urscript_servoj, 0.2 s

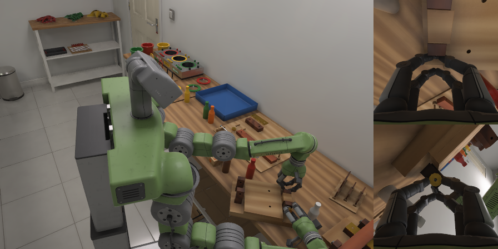R joints 25 3 72 18 120 -125 -92, 589 -172 78, 25 93 -25, -65 36 67, 20, tips 18 -18 145, 18 18 145, -18 6 144, -18 -5 144. L joints -25 55 28 26 55 -141 51, 635 -57 68, -1 0 -100, -88 47 1, 6, tips 18 11 144, 18 -11 145, -18 -4 146, -18 5 145. Torso joints 604. Base. Camera -41 -665 961, 25 76 -59, 96 -29 4
servoj([0.4391, 0.0609, 1.2490, 0.3165, 2.0884, -2.1878, -1.6014]) # right
rq_move(215) # right
set_thumb([0.018, -0.018, 0.145]) # right
set_index([0.018, 0.018, 0.145]) # right
set_middle([-0.018, 0.006, 0.144]) # right
set_ring([-0.018, -0.005, 0.144]) # right
servoj([-0.4306, 0.9568, 0.4918, 0.4499, 0.9523, -2.4559, 0.8974]) # left
rq_move(243) # left
set_thumb([0.018, 0.011, 0.144]) # left
set_index([0.018, -0.011, 0.145]) # left
set_middle([-0.018, -0.004, 0.146]) # left
set_ring([-0.018, 0.005, 0.145]) # left
set_torso([0.604])
set_base([0.000, 0.000, 0.0000])

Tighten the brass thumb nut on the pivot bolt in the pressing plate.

servoj([0.4387, 0.0768, 1.2393, 0.2956, 2.1002, -2.1969, -1.5656]) # right
rq_move(245) # right
set_thumb([0.018, -0.007, 0.141]) # right
set_index([0.018, 0.001, 0.139]) # right
set_middle([-0.018, -0.007, 0.137]) # right
set_ring([-0.018, 0.008, 0.137]) # right
servoj([-0.4303, 0.9544, 0.4959, 0.4491, 0.9547, -2.4581, 0.9002]) # left
rq_move(255) # left
set_thumb([0.018, -0.026, 0.117]) # left
set_index([0.017, 0.041, 0.091]) # left
set_middle([-0.018, 0.048, 0.088]) # left
set_ring([-0.018, -0.047, 0.090]) # left
set_base([0.000, 0.000, -0.0001])
